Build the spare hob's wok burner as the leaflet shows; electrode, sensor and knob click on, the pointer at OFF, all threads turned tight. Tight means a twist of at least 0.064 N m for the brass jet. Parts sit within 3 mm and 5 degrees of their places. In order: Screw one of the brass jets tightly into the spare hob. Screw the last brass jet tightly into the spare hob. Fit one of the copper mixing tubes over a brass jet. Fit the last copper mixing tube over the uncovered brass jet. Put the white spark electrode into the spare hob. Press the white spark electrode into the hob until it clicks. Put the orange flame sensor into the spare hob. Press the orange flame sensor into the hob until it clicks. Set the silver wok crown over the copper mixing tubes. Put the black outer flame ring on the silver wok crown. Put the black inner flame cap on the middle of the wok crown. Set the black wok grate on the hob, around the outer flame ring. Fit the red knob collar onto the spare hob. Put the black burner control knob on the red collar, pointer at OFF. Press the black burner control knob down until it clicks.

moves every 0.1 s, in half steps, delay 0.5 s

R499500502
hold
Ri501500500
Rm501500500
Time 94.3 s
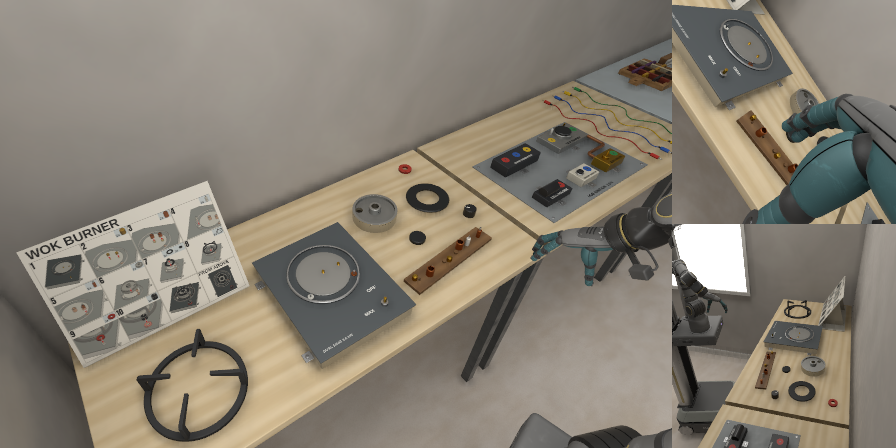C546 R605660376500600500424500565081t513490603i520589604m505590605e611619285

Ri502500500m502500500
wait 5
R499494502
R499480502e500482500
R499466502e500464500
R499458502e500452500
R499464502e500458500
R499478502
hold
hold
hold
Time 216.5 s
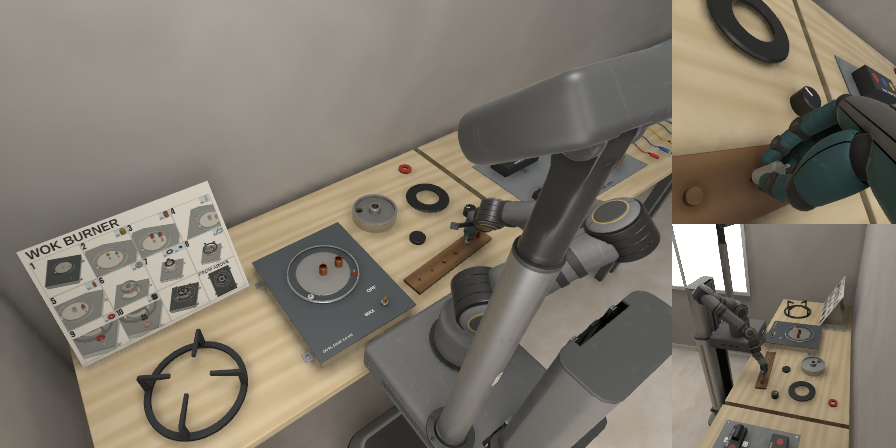C546 R593724458500600500518500598005t512531604i520547605m505549604e618631374

R352482490499458502500t502512496i499492497m499496498e474496561
R355482480499460502500t502513495i498491496m499495497e471496562
R356484472499462502500t503515494i498490496m499494497e465496561
R359484462500464500500e459494558
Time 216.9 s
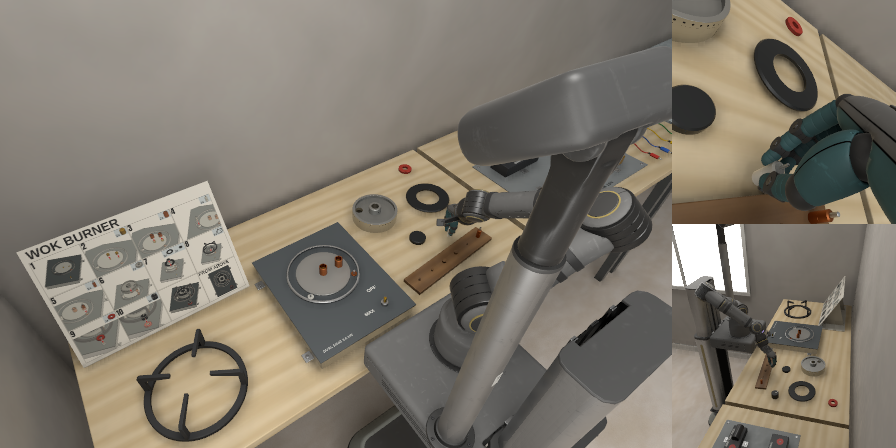C546 R576719459500600500498500600005t512531604i520547606m506549605e615629378

R360484454500464500500m500495498e454494556
R364484442499466502500e452494550
R370484434499466502500e449494547
R374484425499466502500
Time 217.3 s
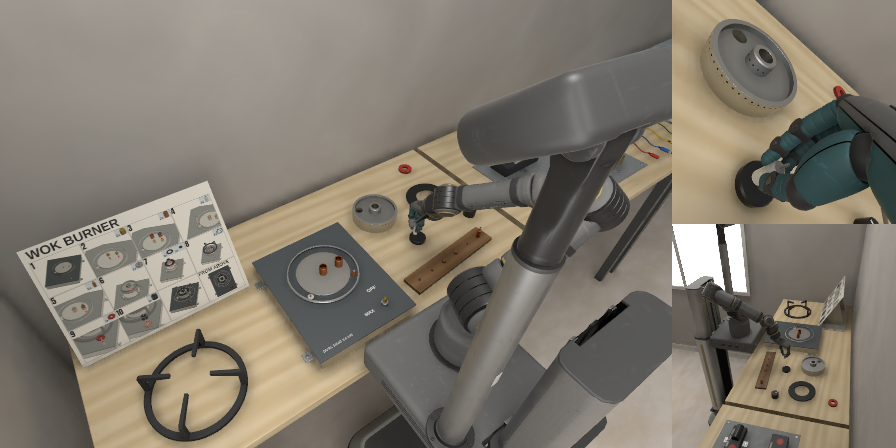C546 R552715458501600500473501596004t512531604i520547606m505548604e611628388

R380486417499464502500
R387488407499462502500
R395492400499460502500
R403498392500458500500e437496530
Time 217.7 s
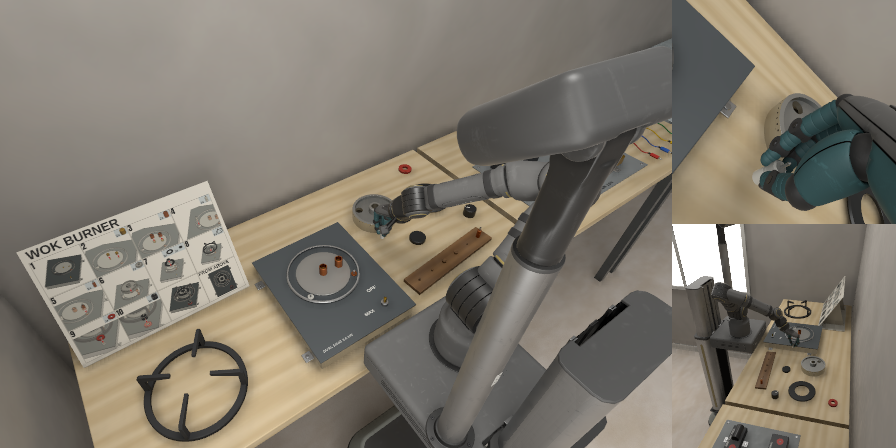C546 R528713451501600500454501589003t513532604i521547605m505549605e603626398

R409506388500456500500e435500531
R419512391499456502500
R430518401499460502500
R446516422499468502500
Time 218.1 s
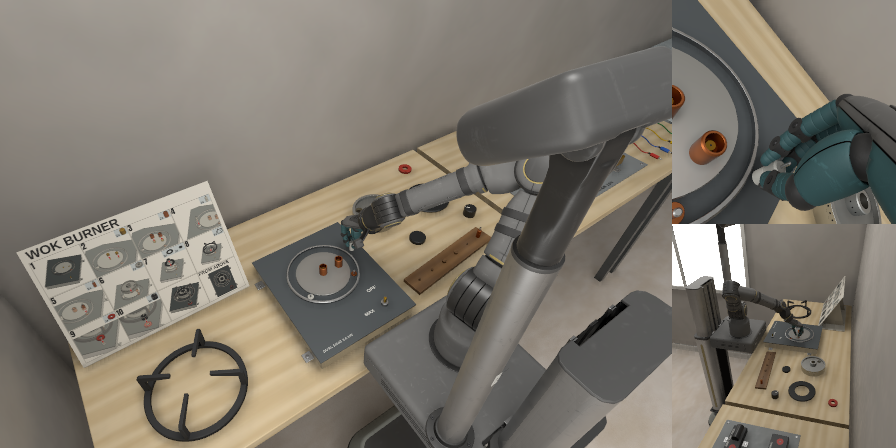C546 R507710437500600500436501577003t513532604i521547605m505549605e593625405

R464514445499476502500t502508497i498493497m500496498
R481506471
R492502489
R496500498498498499500m500497499
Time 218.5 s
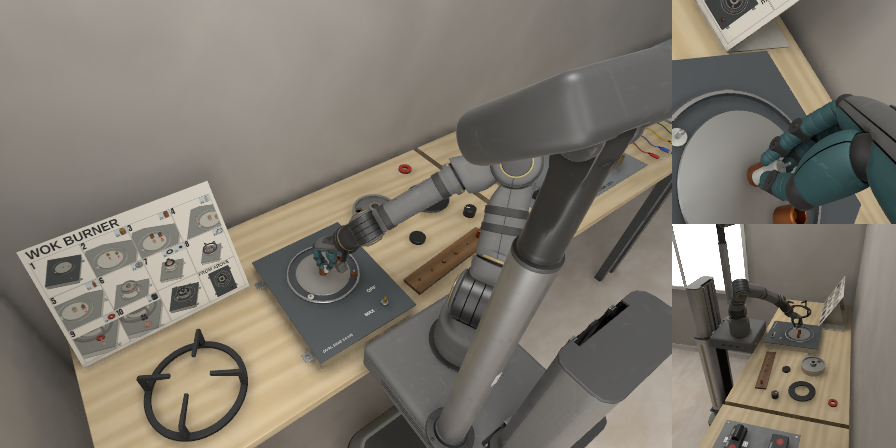C546 R492711418501600500419501559003t513532604i521547605m505549605e582624409

hold
hold
R502500501
R502500501502500501500
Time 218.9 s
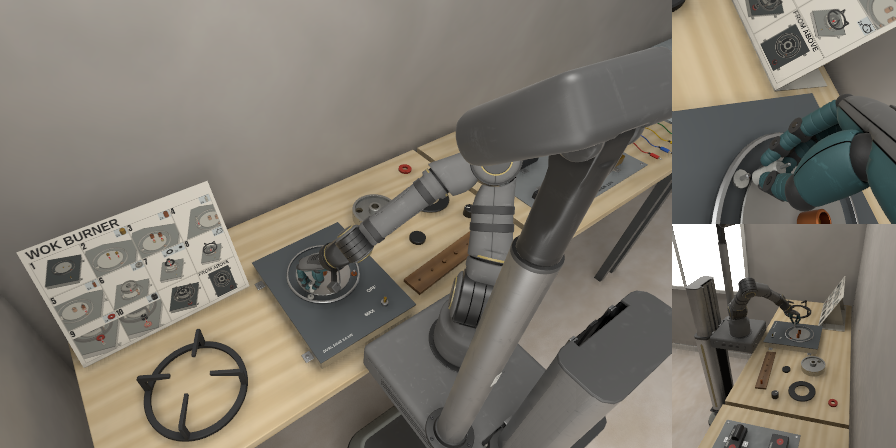C546 R484713407500600500411500545004t513531604i520546605m505548604e574625412

R502502501501500503500
R502504501503500504500
R503510499504500506500
R503514499504500506500
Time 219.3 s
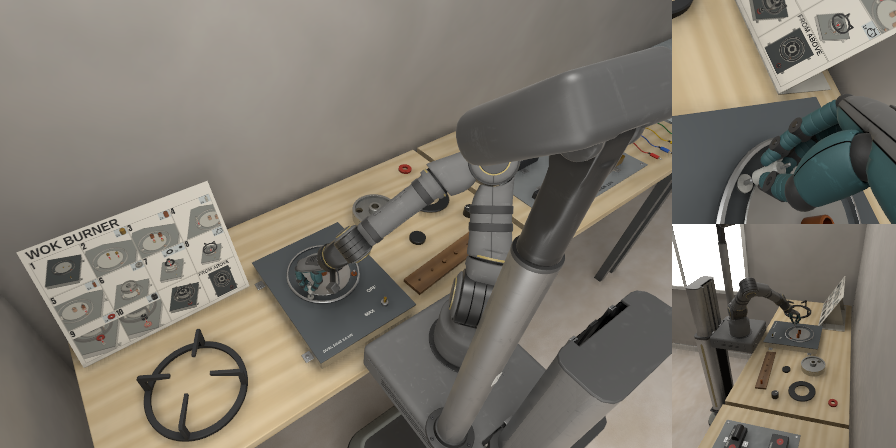C546 R484714407500600499410501544004t513531604i520546605m505549605e573625412

R503520499
R502522501
R501518503502500501500
R501512503
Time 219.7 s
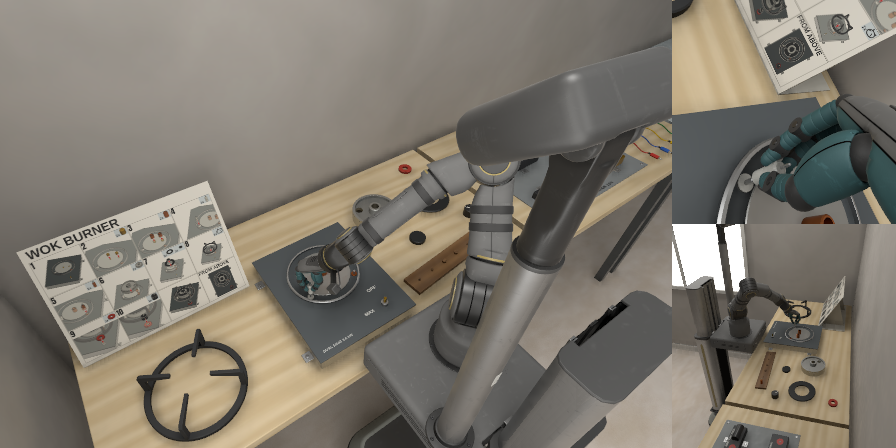C546 R484714407499600500410499544004t513531604i520546605m505549605e573625412

hold
hold
Rt502510497i498492497
Rt502511496m500496498
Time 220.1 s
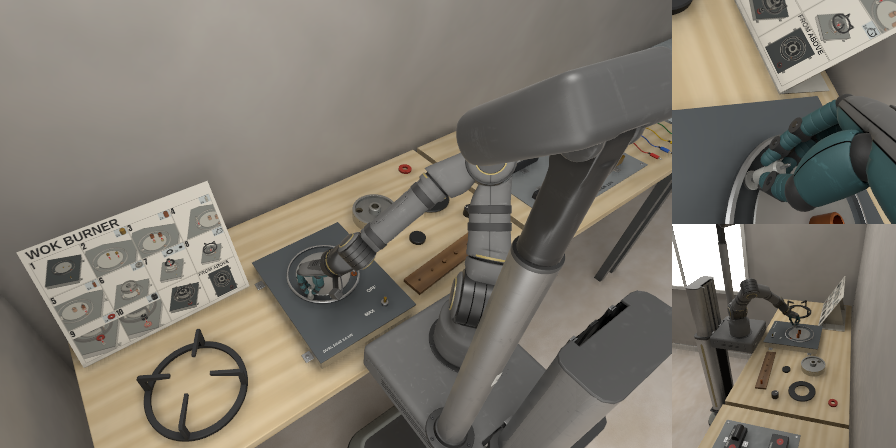C546 R484717406497600502410496544004t513531604i520546605m505549605e572626413

Rt502513496i497491497m500495498
Rt501510496i498493497m500496498
Rt500503499i499497499m500499499
Rt500499500i501500500m500501500
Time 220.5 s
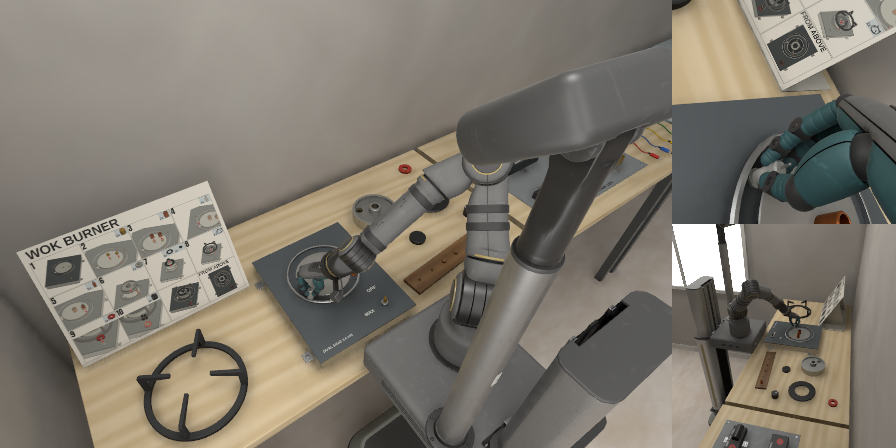C546 R484718407496600503410496544004t513531604i521546605m505549605e572627414

Rt500498500i500501500m500501500
R500498500t500498500i500502500m500502500
R500488500t500498500i500502499m500503500
R500476500t500494500i500507499m500506500
R502462501t500493501i500509500m500507501e520480476
